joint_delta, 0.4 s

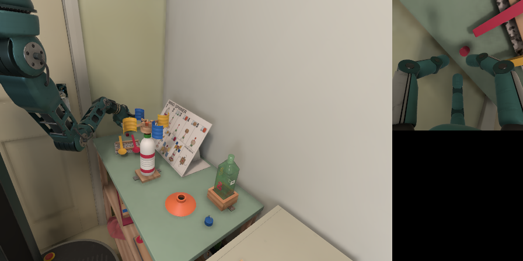R joints -69 20 89 -34 -54 -127, 335 500 73, 21 41 -89, -84 -39 -37, 31, tips 0 -24 152, 21 12 152, -21 12 152. Torso joints 637. Base. Camera 306 -601 587, 37 82 -43, 93 -36 11

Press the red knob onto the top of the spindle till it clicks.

R498555442516427485501t500499500i500500500m500500500 B500500500
